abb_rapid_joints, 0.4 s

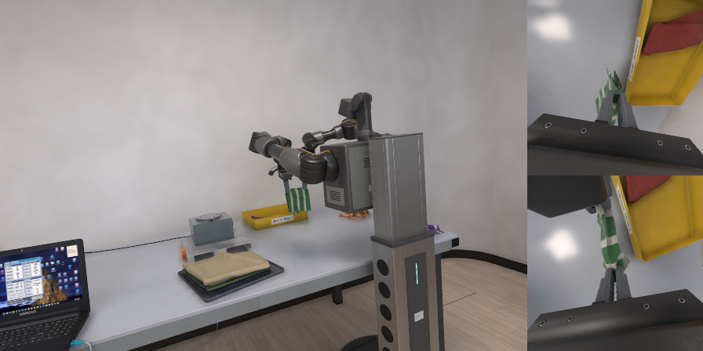R joints 114 -2 -113 76 -64 21 89, 602 4 234, 17 10 -98, 98 -16 15, 6. L joints 110 15 -107 80 -70 18 58, 620 109 233, 13 -15 -98, 98 -16 15, 10. Torso joints 701. Base. Camera -990 898 545, 92 -37 -12, -38 -92 -11
T_ROB_R: MoveAbsJ [114.4,-1.5,-113.5,76.2,-64.2,20.9,89.4], vmax, fine, tool0;
T_ROB_R: g_MoveTo 5.9;
T_ROB_L: MoveAbsJ [110.5,14.8,-107.5,79.9,-70.3,18.4,57.7], vmax, fine, tool0;
T_ROB_L: g_MoveTo 10.4;
Set_torso [701.2];
Set_base [0.0,0.0,0.0];

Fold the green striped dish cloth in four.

T_ROB_R: MoveAbsJ [113.2,-3.6,-118.4,65.5,-60.9,21.7,77.9], vmax, fine, tool0;
T_ROB_R: g_MoveTo 4.7;
T_ROB_L: MoveAbsJ [109.9,11.1,-110.1,71.5,-66.8,16.0,57.8], vmax, fine, tool0;
T_ROB_L: g_MoveTo 6.2;
